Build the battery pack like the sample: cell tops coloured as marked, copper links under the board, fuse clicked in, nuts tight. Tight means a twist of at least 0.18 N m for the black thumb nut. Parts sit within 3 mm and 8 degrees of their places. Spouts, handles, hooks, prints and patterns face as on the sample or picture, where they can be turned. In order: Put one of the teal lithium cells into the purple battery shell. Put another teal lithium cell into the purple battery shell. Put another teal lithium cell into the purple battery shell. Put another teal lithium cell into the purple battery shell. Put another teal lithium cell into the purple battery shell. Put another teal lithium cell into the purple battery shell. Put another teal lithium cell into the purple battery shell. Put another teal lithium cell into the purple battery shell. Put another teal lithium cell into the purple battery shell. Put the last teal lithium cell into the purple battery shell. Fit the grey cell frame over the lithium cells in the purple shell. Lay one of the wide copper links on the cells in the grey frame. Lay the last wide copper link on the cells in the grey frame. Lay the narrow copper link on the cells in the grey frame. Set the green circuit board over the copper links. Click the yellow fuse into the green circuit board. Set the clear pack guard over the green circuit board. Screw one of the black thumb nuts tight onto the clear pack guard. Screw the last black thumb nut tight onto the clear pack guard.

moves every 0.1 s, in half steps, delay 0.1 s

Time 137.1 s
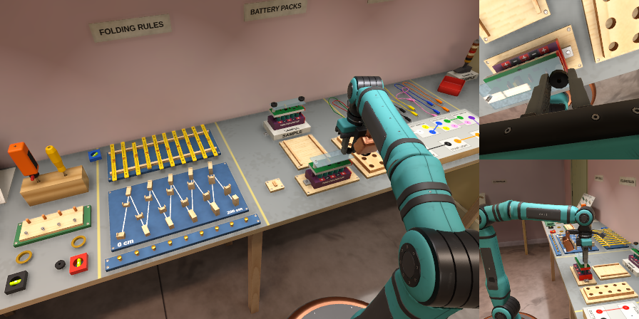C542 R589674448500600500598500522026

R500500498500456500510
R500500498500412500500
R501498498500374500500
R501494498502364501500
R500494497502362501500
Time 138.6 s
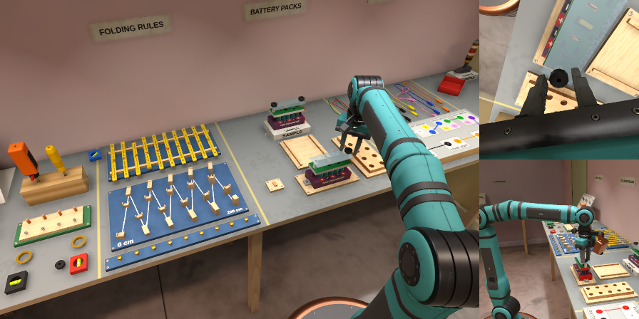C542 R589674448500600500409500541036

R501496496500362500500
R500498496500362500500
R500498498500362502500
R501498498499362502500
R501498498500362500500
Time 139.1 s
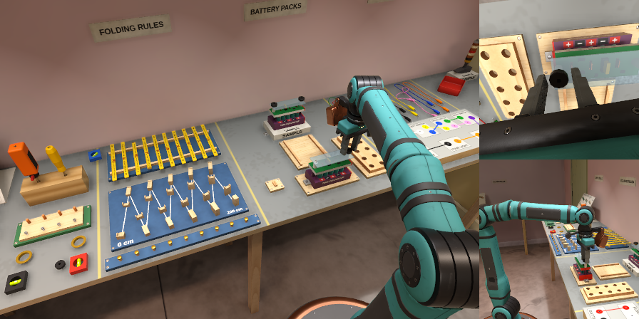C542 R589674448500600500417500444036

R501498498502362501500
R500498497500362500500
R501498497500362500500
R499498498500362500500
R500498498500362500500
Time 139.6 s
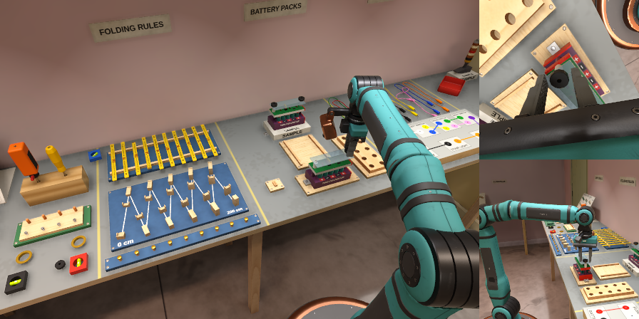C542 R589674448500600500503500400036

R501496496500362500500
R501498496500362500500
R499498497500362500500
R500498497500382500500
R499498498500424500500
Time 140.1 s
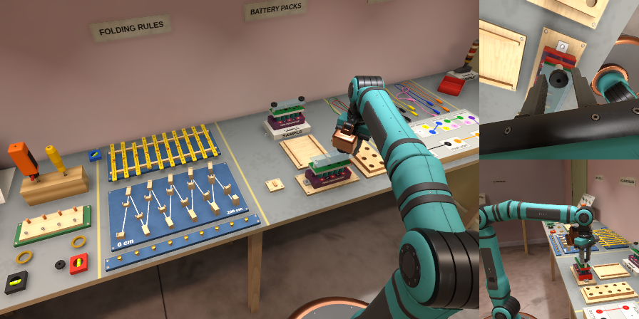C542 R589674448500600500586500449036

R501496497500486500481
R501498497500554500500
R501498497500604500500
R501498497500630500500
R501498497500638500500
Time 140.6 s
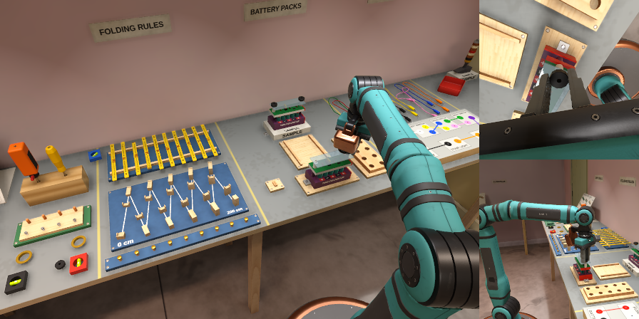C542 R589674448500600500578500438026

R500498497500638500500
R499498497500638500500
R501498498500638500500
R500498498500638500500
R500498498500638500500
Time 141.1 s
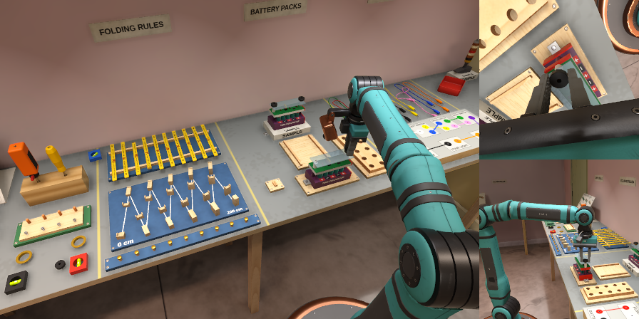C542 R589674448500600500489500401026

R500498498500638500500
R501498497500638500500
R500498497500638500500
R500498497500638500500
R501498498500638500500
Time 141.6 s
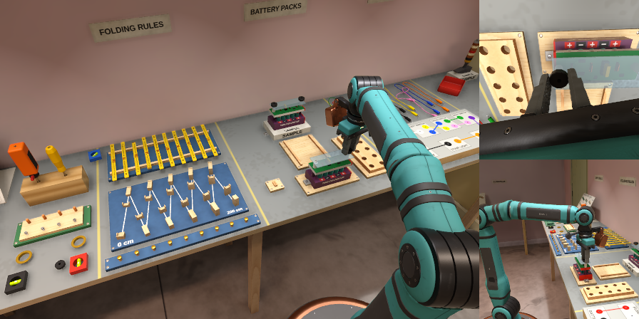C542 R589674448500600500410500456026

R501498498500638500500
R500498498500638500500
R500498498500638502500
R500498498500638502500
R501498497501638502500
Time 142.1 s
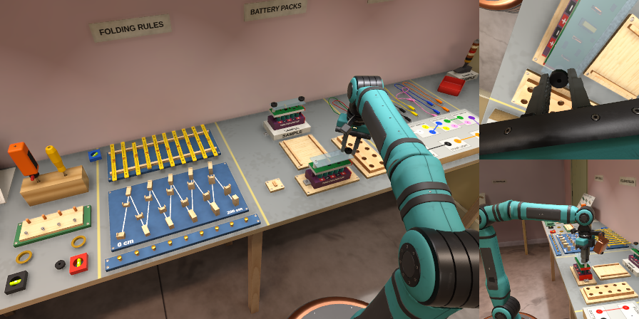C542 R589674448500600500415500552026

R500498497501638502500
R500498497502638501500
R501498498502638501500
R501498498502638501500
R500498498502638500500
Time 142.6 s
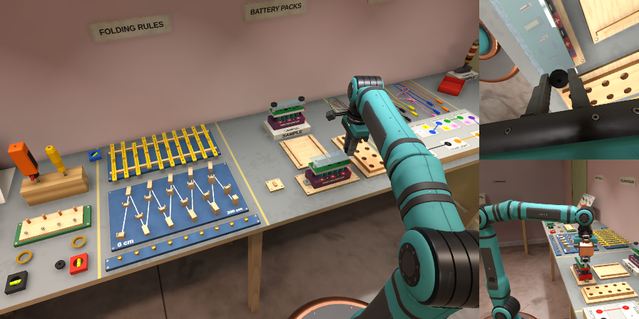C542 R589674448500600500499500600026

R500498498500638500500
R501498498500638500500
R501498497500638500500
R500498497500636500500
R500498497500602500500
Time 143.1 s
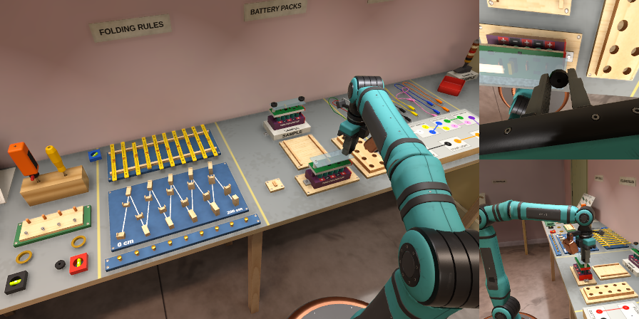C542 R589674448500600500584500555026

R501498498500558500500
hold
hold
hold
R500498498500456498510
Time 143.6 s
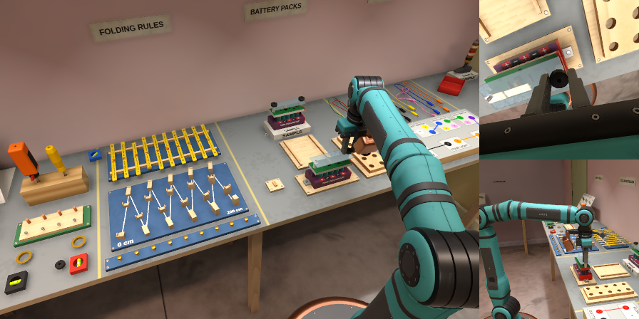C542 R589674448500600500598500522026

R500498498500412498500
R501498498500374500500
R500498496500364500500
R500498497500362500500
R500498497501362499500
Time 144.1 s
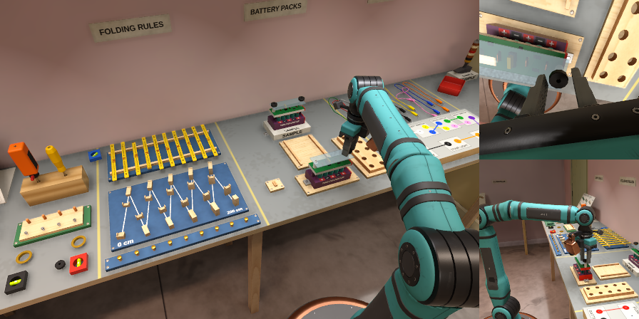C542 R589674448500600500561500579036

R501496497500362500500
R501498497500362500500
R499496496500362500500
R500498498502362500500
R499498496502362500500
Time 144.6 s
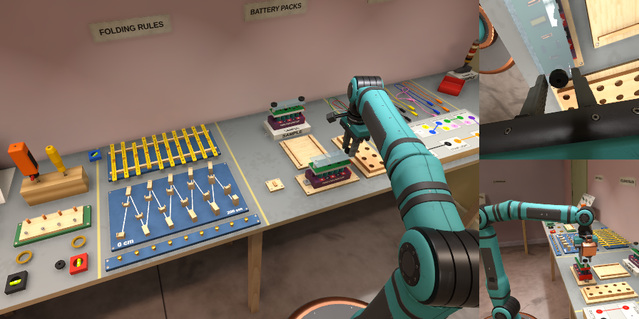C542 R589674448500600500466500594036

R501498498502362501500
R500498497500362500500
R500496497500362500500
R501498497500362500500
R501498497500362500500
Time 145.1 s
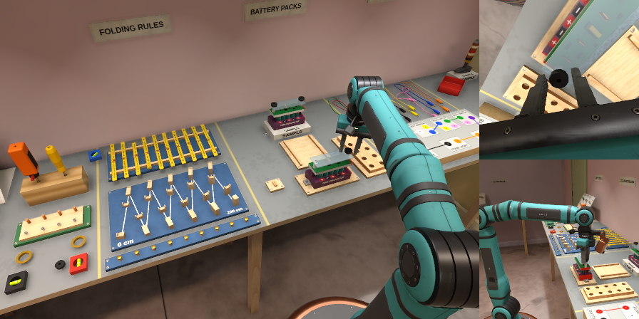C542 R589674448500600500402500521036

R500498498500362500500
R500498498500362500500
R499496496500362500500
R500498496500362500500
R500498497500362500500
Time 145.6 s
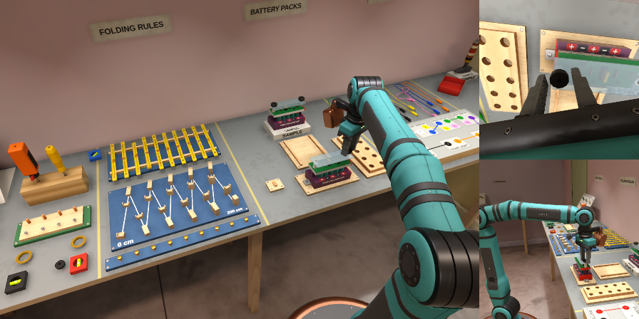C542 R589674448500600500430500429036

R500498497500362500500
R501498497500362500500
R501496498500362500500
R500498498500362500500
R500498498500362500500
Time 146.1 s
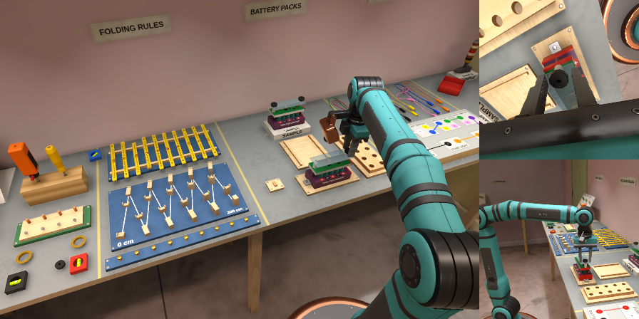C542 R589674448500600500523500403036

R501498498500362500500
R501496498500362500500
R500496497499382499500
R500498497499426498500
R501498497500486500481
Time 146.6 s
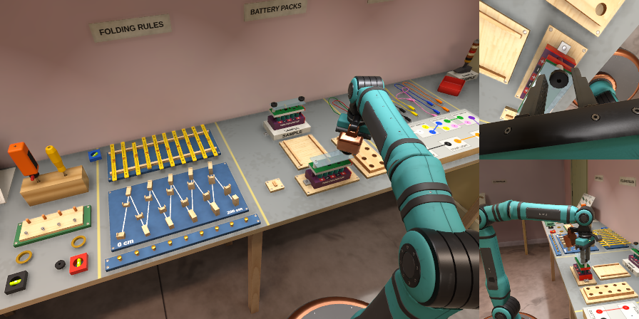C542 R589674448500600500593500463036

R501498497500554500500
R499498498500604500500
R501498497500630500500
R501498497500638500500
R500498497500638500500
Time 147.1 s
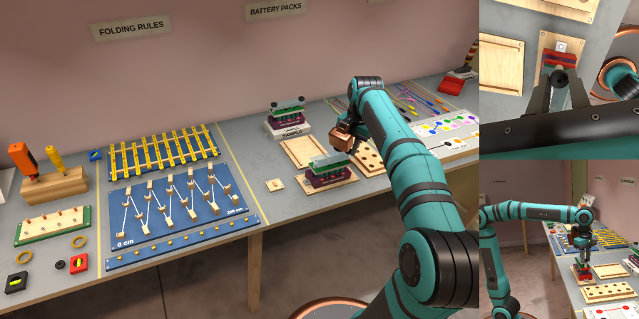C542 R589674448500600500564500423026

R499498497500638500500
R499498497500638500500
R500498498500638500500
R500498498500638500500
R500498498500638500500
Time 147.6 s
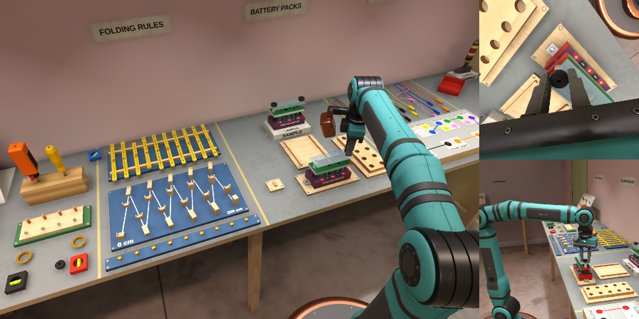C542 R589674448500600500469500405026

R499498498500638500500
R500498497500638500500
R500498497500638500500
R501498498500638500500
R501498498500638500500
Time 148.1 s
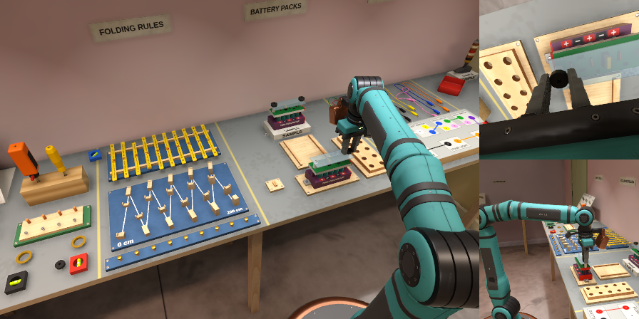C542 R589675448500600500403500475026

R500498498500638500500
R500498498500638500500
R500498498500638500500
R501498497500638500500
R500498497500638500500
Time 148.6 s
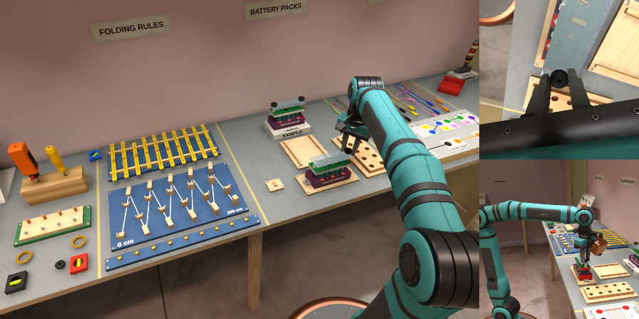C542 R589675448500600500427500568026

R501498498500638500500
R501498498500638500500
R501498498500638500500
R500498498500638500500
R502498498500638500500
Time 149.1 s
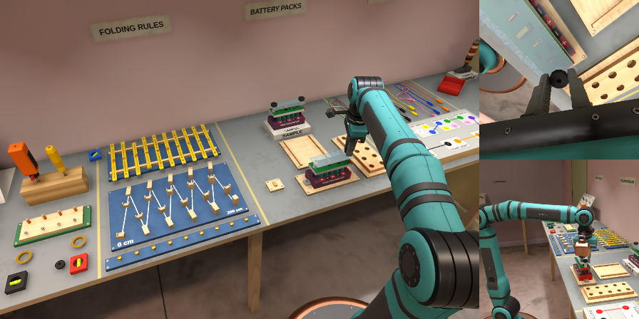C542 R589675448500600500519500598026

R501498498500638500500
R501498497500638500500
R500498497500636500500
R500498497500602500500
R501498498500558500500
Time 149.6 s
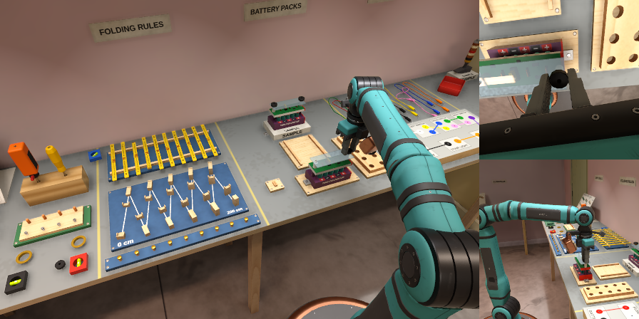C542 R589675448500600500593500537026

hold
hold
hold
R501498496500456500510
R501498496500412500500
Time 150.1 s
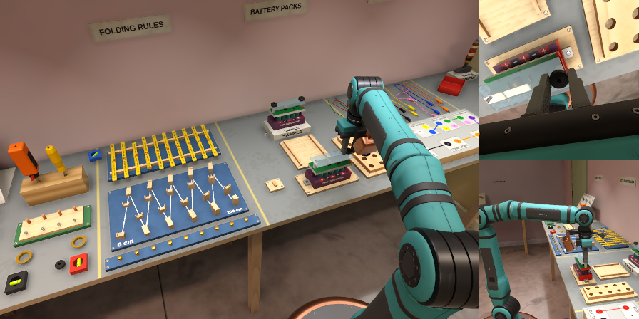C542 R589675448500600500597500522028

R501498496500374500500
R499498497500364500500
R500498497500362500500
R500498497500362500500
R501498497502362499500
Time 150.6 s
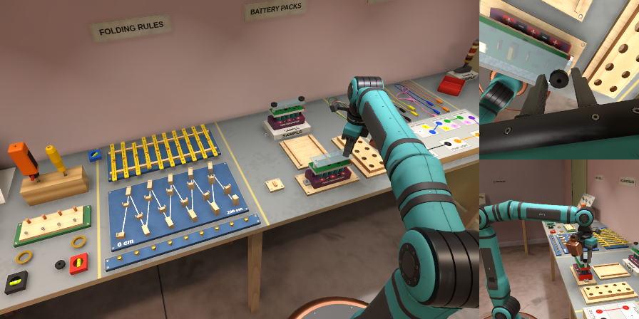C542 R589675448500600500544500590036

R501498497502362499500
R500498498502362500500
R500496498500362500500
R500496498500362500500
R499498497500362500500
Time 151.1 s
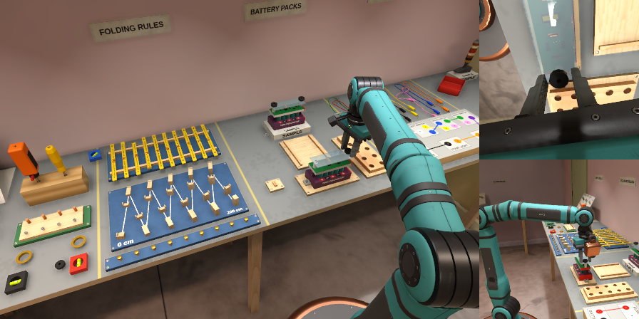C542 R589675448500600500448500585036

R500498497500362500500
R500498497500362500500
R501498497500362500500
R501498497501362502500
R500498496502362502500
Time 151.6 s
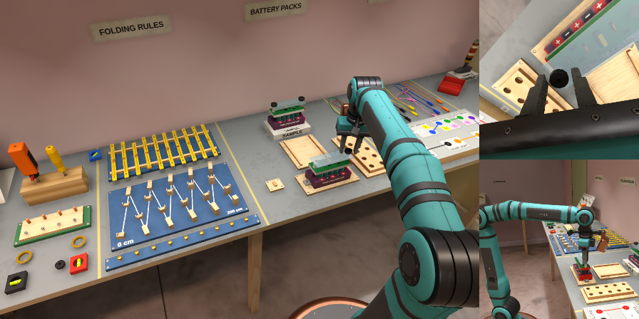C542 R589675448500600500400500501036

R500496496502362500500
R501496496500362500500
R501498498500362500500
R501498498500362500500
R500498497500362500500
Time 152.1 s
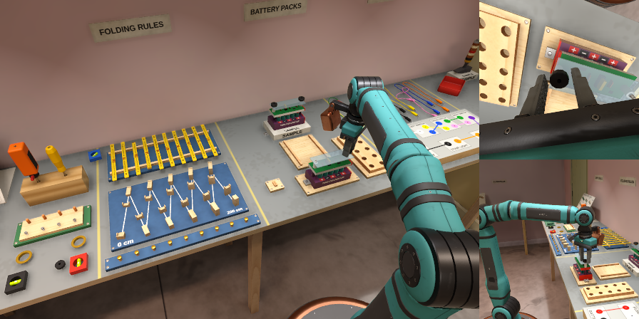C542 R589675448500600500445500416036

R500496496500362500500
R499498498500362500500
R500498498500362500500
R500498498500362500500
R501498498500362500500
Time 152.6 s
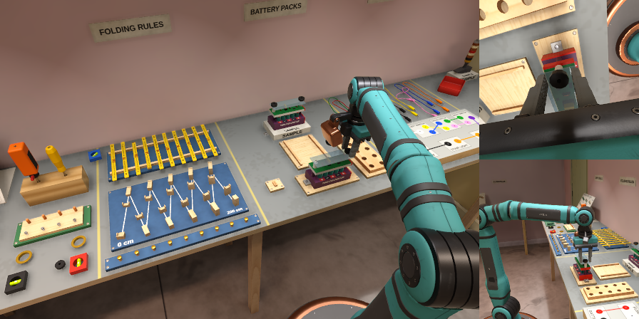C542 R589675448500600500542500409036

R499498497500362500500
R500498497500382500500
R500498497500424500500
R501498497500486500481
R501498497500554500500
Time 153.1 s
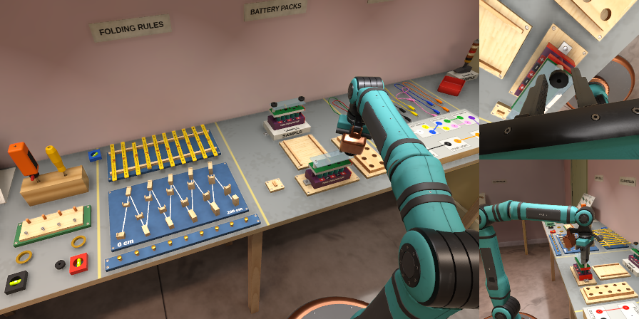C542 R589675448499600500595501469036

R499498498499604498500
R501498497499630498500
R501498497500638500500
R500498497500638500500
R499498497500640500500
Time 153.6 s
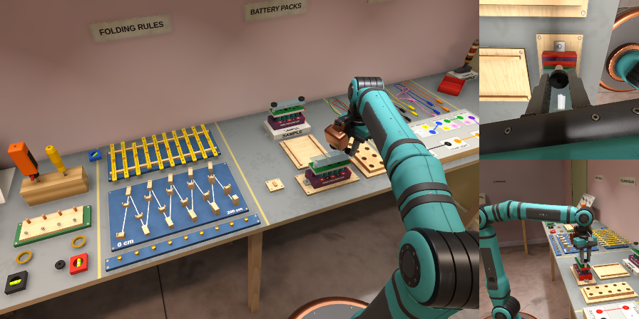C542 R589675448500600500547501412025

R501498498500638500500
R500498498500638500500
R500498498500638500500
R500498498500638500500
R501498497500638500500
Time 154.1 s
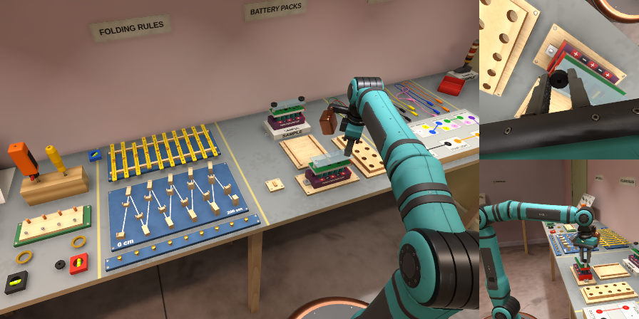C542 R589675448500600500451500413025

R500498497498638501500
R500498497499638501500
R501498498499638502500
R501498498499638502500
R500498498500638502500
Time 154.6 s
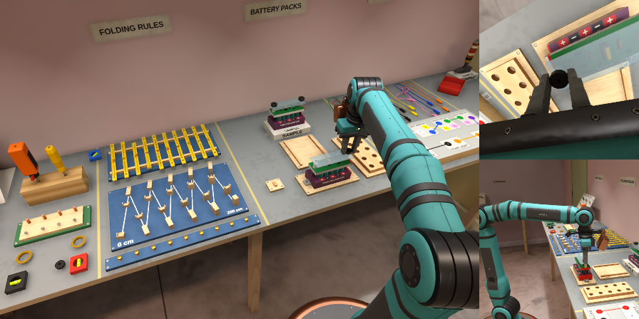C542 R589675448500600500400500495025

R500498498500638502500
R500498498500638502500
R501498497501638502500
R500498497501638502500
R501498498502638501500
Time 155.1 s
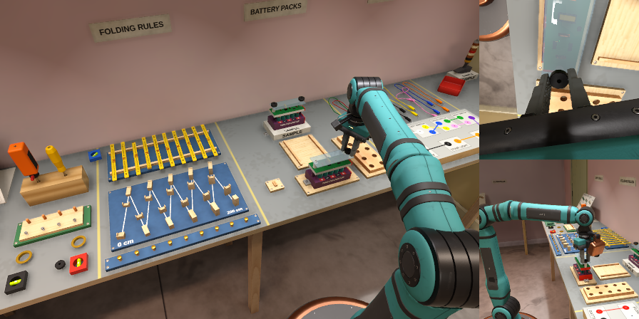C542 R589675448500600500442500582025

R501498498502638501500
R501498498502638501500
R500498498502638500500
R502498498502638500500
R501498498502638499500
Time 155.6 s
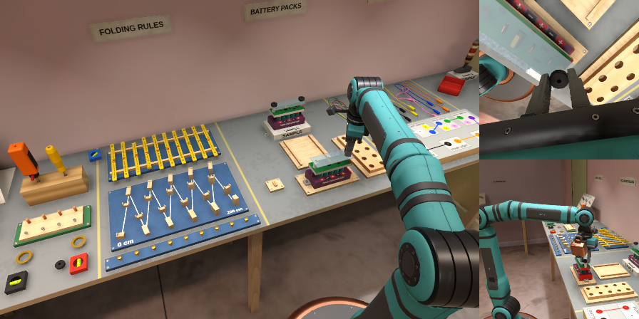C542 R589675448500600500538500592025

R501498497502638499500
R500498497502636499500
R501498498501602498500
R501498498501558498500
hold
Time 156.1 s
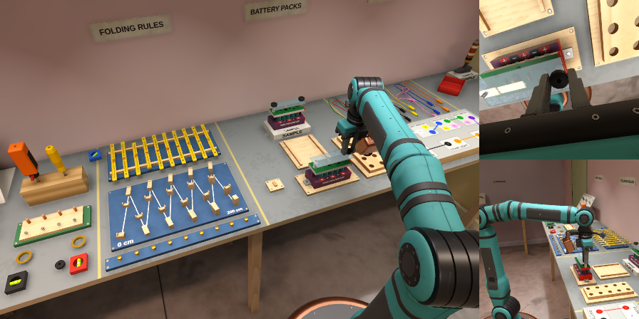C542 R589675448500600500597500526025

hold
hold
R500498498500456498510
R500498498500410498500
R501498498501372498500
R502496496500362500500
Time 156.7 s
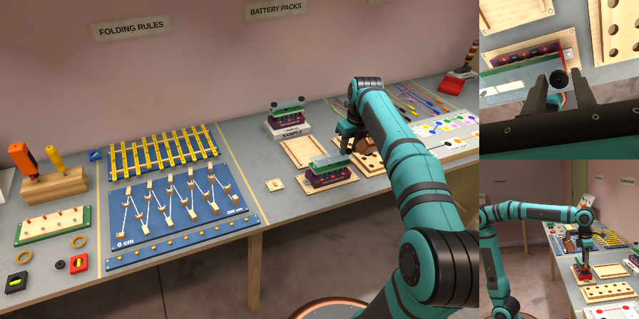C542 R589675448500600500591500541035

R501496496500360500500
R500496497500360500500
R499498498502360499500
R499498498502360499500
R499498496502360500500
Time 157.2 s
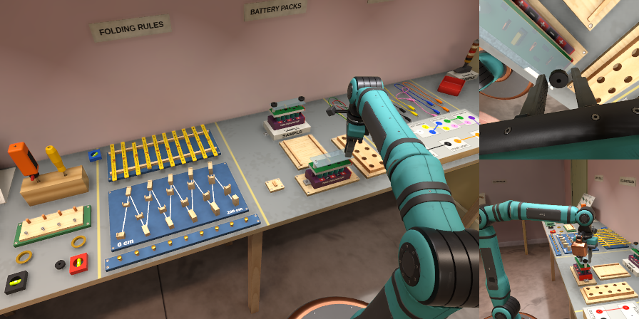C542 R589675448500600500514500599035

R500496496500360500500
R501496496500360500500
R501498498500360500500
R500498497500360500500
R500498497500360500500
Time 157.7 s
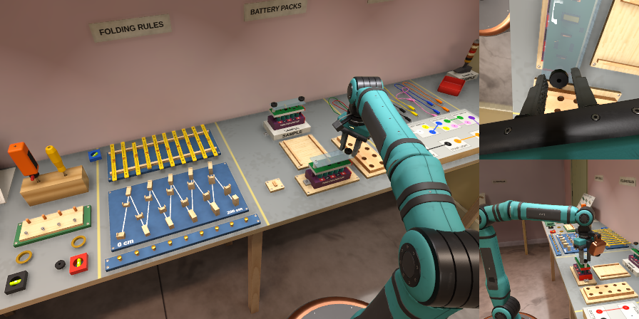C542 R589675448500600500423500564035

R501498497500360500500
R501498498501360502500
R500498498500360502500
R500498498500360500500
R499496497500360500500
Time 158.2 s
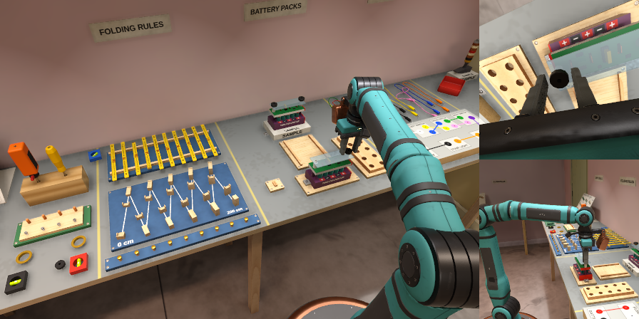C542 R589675448500600500406500467035

R500498496500360500500
R500496497500362500500
R500498497500362500500
R501498497500366500500
R502498498500400500500
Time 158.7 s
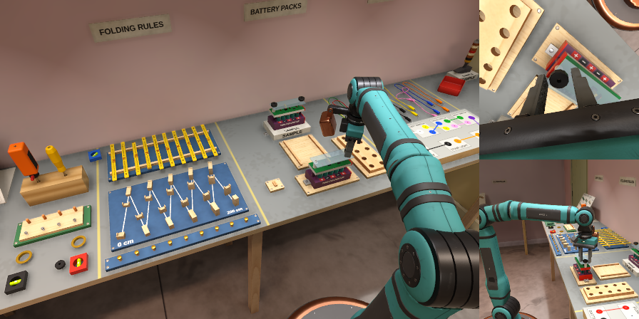C542 R589675448500600500478500402035

R500498498500450500481
R500498498500524500500
R500498498500584500500
R500498498500624500500
R500498498500638500500
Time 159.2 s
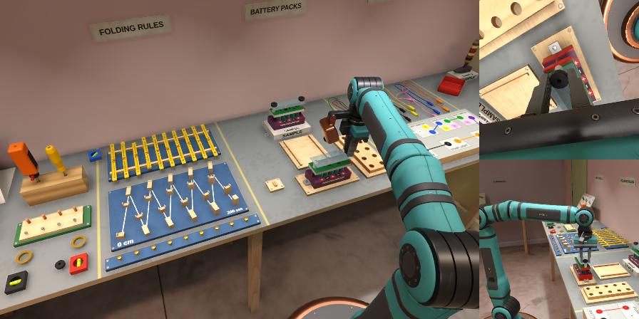C542 R589675448500600500503500400025

R500498498500640500500
R499498498500642500500
R499498498501642502500
R500498497501642501500
R501498498502642501500
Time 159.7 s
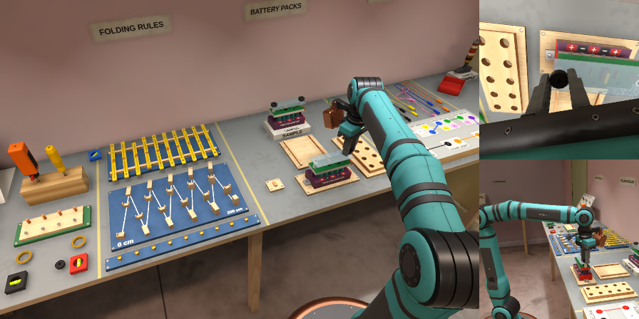C542 R589675448500600500417500445025

R501498498500642500500
R500498498500642500500
R500498498500642500500
R500498498500642502500
R501498497501642502500
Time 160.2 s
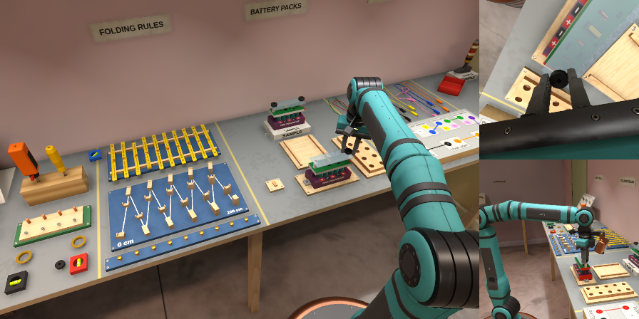C542 R589675448500600500410500543025

R502498499501640502500
R501498498502640501500
R501498498502642501500
R501498498502642501500
R500498498502642500500
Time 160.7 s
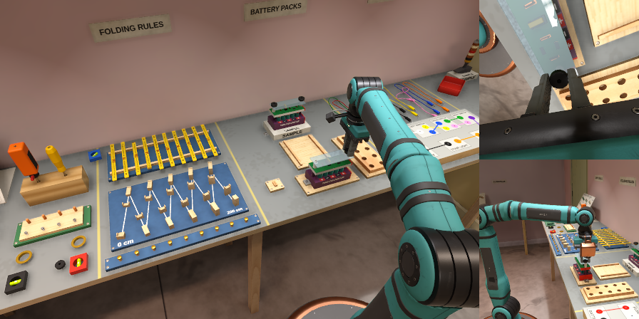C542 R588675448500600499491501600025

R502498498502642500500
R501498497502636499500
R501498497502600499500
R500498497501556499500
hold
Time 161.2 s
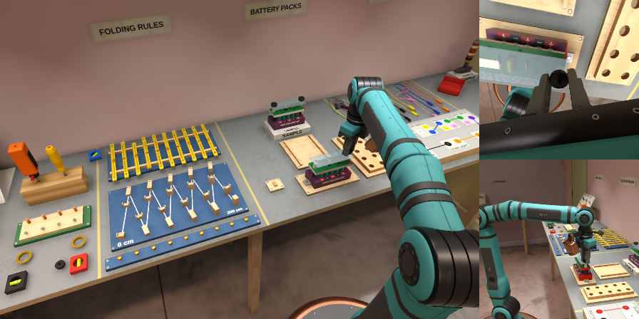C542 R589675448500600499578501563025

hold
hold
R502498497501472498510
R502498497503442499500
R502498497503418500500
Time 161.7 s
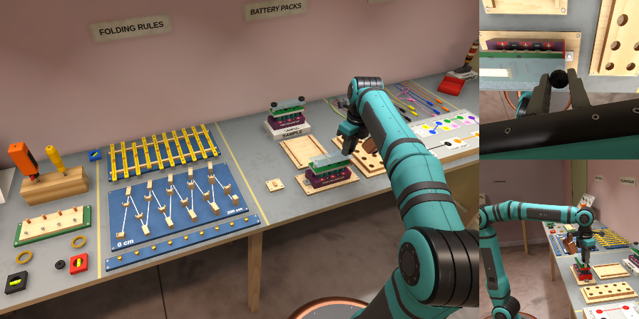C542 R589675448499600499581501558025

R500498497501416499500
R499498498502440499500
R499498498500474500481
R501496497500528500500
R501496497500574500500
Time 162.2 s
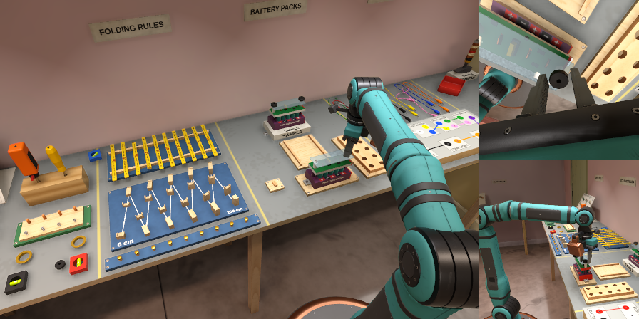C542 R589675448500600500545500589026

R501496497500608500500
R500496497500614500500
R500496497500584500500
hold
hold
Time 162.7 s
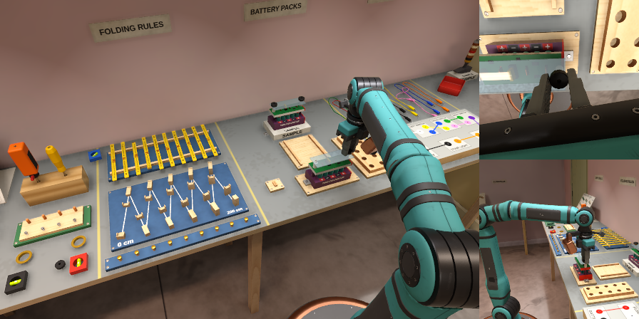C542 R589675448500600500588500547025

hold
hold
hold
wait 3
R502496496500474500510
R502494496500444500500
